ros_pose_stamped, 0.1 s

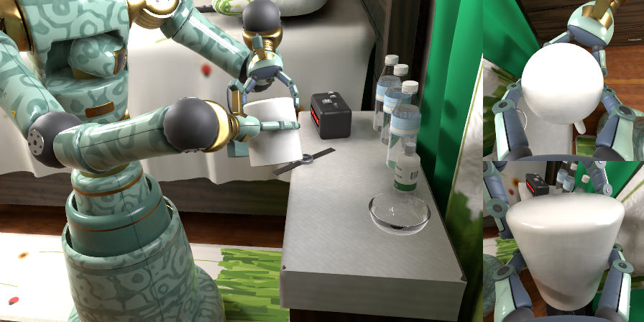R 463 151 246, -23 88 -41, 87 38 32, 72, tips 0 -39 97, 0 44 97. L 449 161 276, 64 -46 -62, -69 -70 -20, 72, tips 0 41 96, 0 -42 97. Camera 924 -207 526, -73 48 -49, 58 81 -7
right_pose: {position: {x: 0.4632, y: 0.1509, z: 0.2461}, orientation: {x: -0.386, y: -0.746, z: -0.404, w: 0.361}}
right_gripper: {position: 0.0718}
right_thumb: {thumb_x: 0.0000, thumb_y: -0.0389, thumb_z: 0.0969}
right_index: {index_x: 0.0000, index_y: 0.0438, index_z: 0.0972}
left_pose: {position: {x: 0.4486, y: 0.1609, z: 0.2759}, orientation: {x: 0.815, y: -0.382, z: 0.429, w: 0.079}}
left_gripper: {position: 0.0715}
left_thumb: {thumb_x: 0.0000, thumb_y: 0.0405, thumb_z: 0.0964}
left_index: {index_x: 0.0000, index_y: -0.0419, index_z: 0.0970}

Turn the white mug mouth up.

right_pose: {position: {x: 0.4632, y: 0.1512, z: 0.2463}, orientation: {x: -0.386, y: -0.747, z: -0.403, w: 0.361}}
right_gripper: {position: 0.0570}
right_thumb: {thumb_x: 0.0000, thumb_y: -0.0044, thumb_z: 0.0917}
right_index: {index_x: 0.0000, index_y: -0.0104, index_z: 0.0852}
left_pose: {position: {x: 0.4476, y: 0.1620, z: 0.2776}, orientation: {x: 0.814, y: -0.383, z: 0.429, w: 0.079}}
left_gripper: {position: 0.0767}
left_thumb: {thumb_x: 0.0000, thumb_y: 0.0446, thumb_z: 0.0964}
left_index: {index_x: 0.0000, index_y: -0.0454, index_z: 0.0980}
